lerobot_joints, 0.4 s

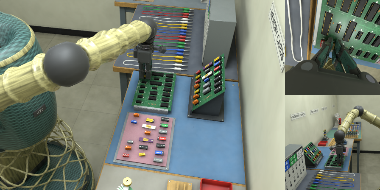R joints 124 -16 79 94 124 70 77, 428 408 46, -1 0 -100, 40 -92 0, 10. Torso joints 467. Camera 989 -457 911, -40 60 -69, 83 55 0
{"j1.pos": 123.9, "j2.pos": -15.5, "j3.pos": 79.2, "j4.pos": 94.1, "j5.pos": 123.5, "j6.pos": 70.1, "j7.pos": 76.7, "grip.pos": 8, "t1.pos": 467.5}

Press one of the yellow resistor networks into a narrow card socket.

{"j1.pos": 124.0, "j2.pos": -15.5, "j3.pos": 79.3, "j4.pos": 93.9, "j5.pos": 123.7, "j6.pos": 70.4, "j7.pos": 76.6, "grip.pos": 22, "t1.pos": 468.4}
